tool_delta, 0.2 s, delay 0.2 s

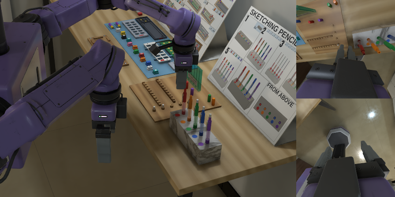R -80 707 866, 0 100 0, -2 0 -100, 94. L 118 817 1295, 0 100 7, 1 7 -100, 14. Base. Camera 953, 1 56 83, 100 -2 0

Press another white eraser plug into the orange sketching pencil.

R500500500500500500500 L461466575503500500500 B500500500
